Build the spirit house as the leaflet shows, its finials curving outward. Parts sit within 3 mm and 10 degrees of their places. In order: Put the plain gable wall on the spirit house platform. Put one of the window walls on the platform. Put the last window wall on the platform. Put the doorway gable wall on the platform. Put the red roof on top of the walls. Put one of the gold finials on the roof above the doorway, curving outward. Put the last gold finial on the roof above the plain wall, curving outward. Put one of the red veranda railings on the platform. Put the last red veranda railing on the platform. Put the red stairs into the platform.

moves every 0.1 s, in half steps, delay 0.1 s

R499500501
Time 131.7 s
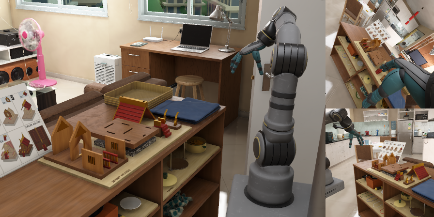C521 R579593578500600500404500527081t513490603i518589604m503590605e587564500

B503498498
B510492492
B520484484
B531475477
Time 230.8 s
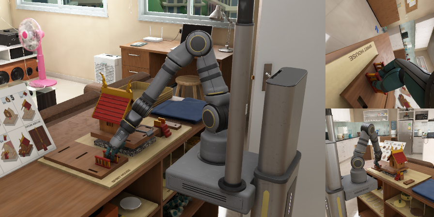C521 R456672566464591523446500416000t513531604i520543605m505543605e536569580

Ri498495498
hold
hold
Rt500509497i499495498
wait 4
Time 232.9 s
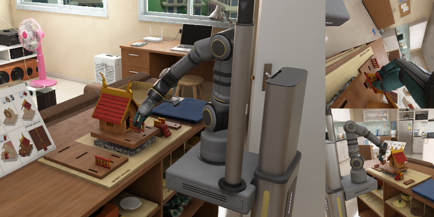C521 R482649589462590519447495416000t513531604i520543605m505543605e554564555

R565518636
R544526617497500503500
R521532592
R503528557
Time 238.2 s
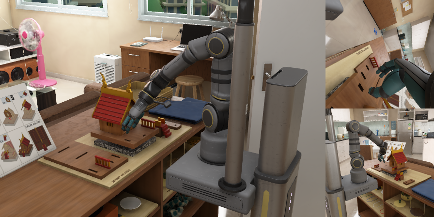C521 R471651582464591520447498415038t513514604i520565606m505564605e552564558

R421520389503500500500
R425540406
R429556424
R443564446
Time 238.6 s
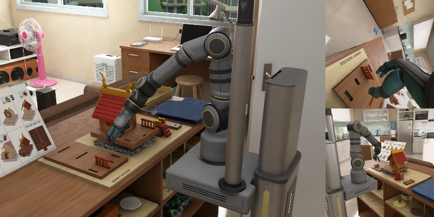C521 R459654565465591522447500415038t513514604i520565606m505564605e548564561

R455558464
R471540480501500502500
R485522491
R493508498
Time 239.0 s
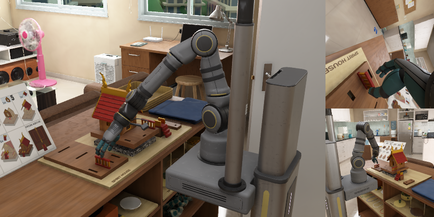C521 R452663557465591522447500415038t513514604i520565606m505564605e538567573

hold
hold
hold
R498516501t500504500i500496500m501497500
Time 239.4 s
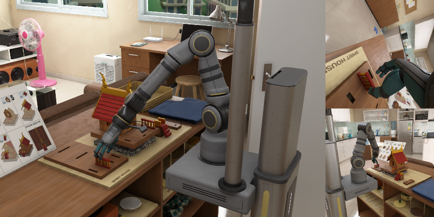C521 R451664557464591522447500415038t513514604i520565606m505564605e537567574

R496534501500502500500t500506500i500494500m501495500
R496546501i500494500m500495500
R496546501t500505500i500494500m500495500
R498532501499502498500t500504500i500494500m500495500
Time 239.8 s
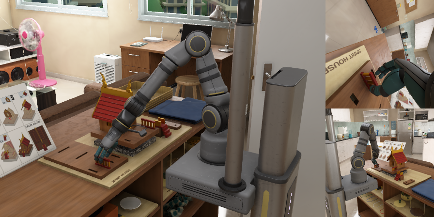C521 R450669557464591523446500416028t513519605i520559606m505560605e534569578

Rt500504500i500494500m500495500
R501508502t500504500i500493500m500495500
Rt500504500i500493500m500495500
Rt500504500i500493500m500495500
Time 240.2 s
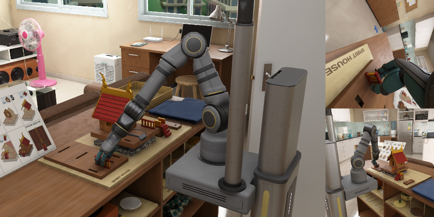C521 R450672557465591523446500416017t513523605i520552606m505554605e531571583

Rt500505500i500493499m500495500
Rt500505500i500493499m500495500
Rt500505500m500495500
Rt500505500m500495500
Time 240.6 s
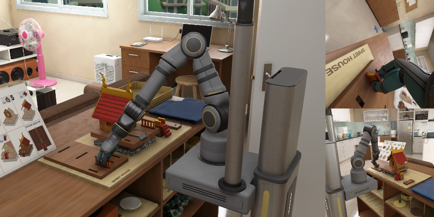C521 R450672557465591523446500416005t513528605i521544605m506548605e531571583

Rt499500500i499500500m500495500
Rt500504499i498497499m500499499
Rt500508497i498495498m500498498
Rt501513495i498494497m499497497
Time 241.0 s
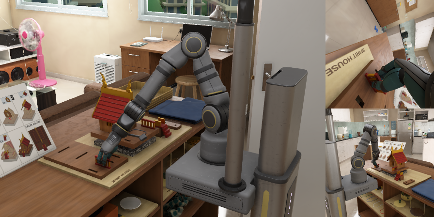C521 R450672557465591523446500416002t513529605i520544606m506544605e531571583

Rt501511496
Rt500509497i499494498
Rt500506498m500498499
hold
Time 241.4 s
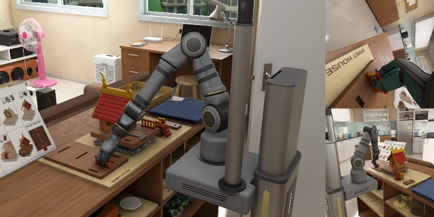C521 R450672557465591523446500416000t513532604i520544605m505545604e531571583

hold
Ri498495498
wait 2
Rt499507498
hold
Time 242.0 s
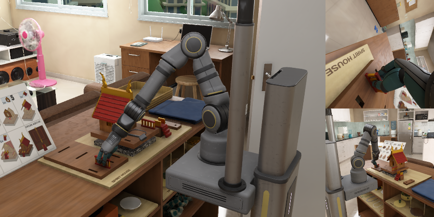C521 R450672557465591523446500416000t513531604i520543606m505545604e531571583

hold
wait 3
R498472501
R500442503500500503500
R505404509
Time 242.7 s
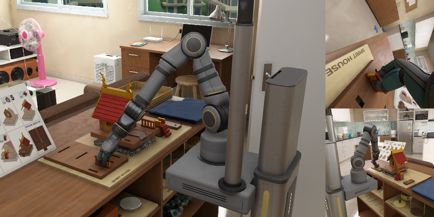C521 R450672557465591522446500416000t513531604i520543605m505545604e531571582

R517384517
R543396540497500500500
R570422566494500499500
R592454590493500501500
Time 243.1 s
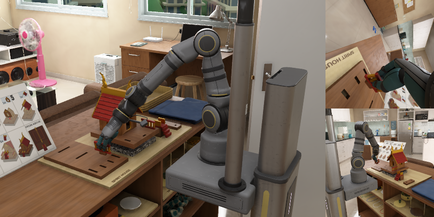C521 R452656559463590522446499416000t512531604i520543605m505545605e543565568

R601476604491500505500
R601494606491500505500
R589506605492500506500
R562520591493500504500
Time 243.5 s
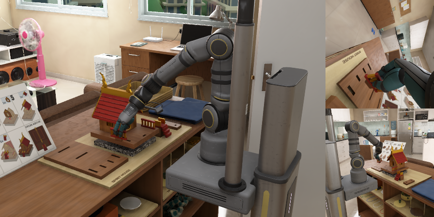C521 R466650573462591519446495416000t512531604i520543605m505545605e552564556

R531528575
R511526548
R500518528498500501500
hold
